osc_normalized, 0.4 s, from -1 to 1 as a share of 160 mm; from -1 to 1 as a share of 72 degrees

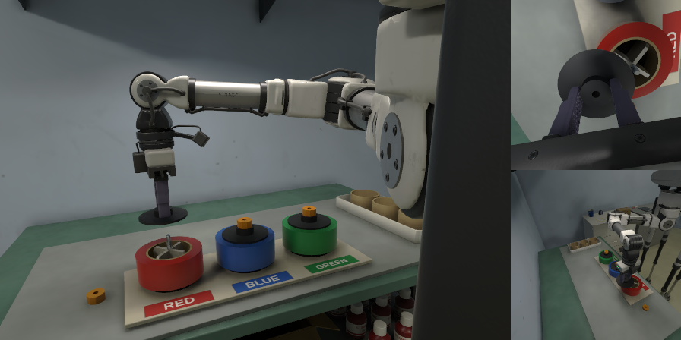R 714 158 944, 2 0 -100, -100 7 -2, 35. Base. Camera 87 255 1140, 88 -42 -21, -44 -90 -4

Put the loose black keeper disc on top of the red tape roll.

[-0.297, 0.023, -0.063, 0.000, 0.000, 0.000, 1.00, 0.000, 0.000, 0.000]
